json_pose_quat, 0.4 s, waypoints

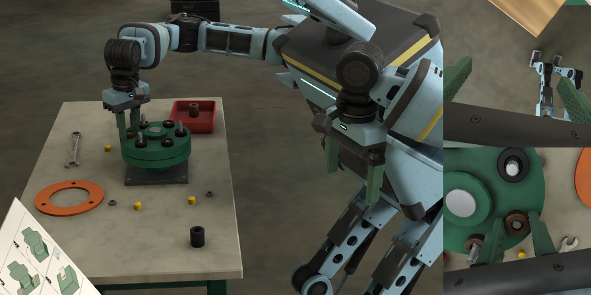R 559 -270 114, 0 -1 -100, 95 30 0, 30. L 361 393 250, 0 0 -100, 0 -100 0, 110. Base. Camera 993 1224 817, -38 -82 -44, -90 43 -2
{"right": {"position": [0.559, -0.270, 0.114], "rotation": [0.003, 0.591, 0.806, -0.003], "gripper": 0.030}, "left": {"position": [0.361, 0.393, 0.250], "rotation": [0.000, 1.000, 0.000, 0.002], "gripper": 0.110}, "base": [0.000, 0.000, 0.000]}

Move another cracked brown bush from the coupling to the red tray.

{"right": {"position": [0.559, -0.270, 0.130], "rotation": [0.004, 0.592, 0.806, -0.003], "gripper": 0.021}}
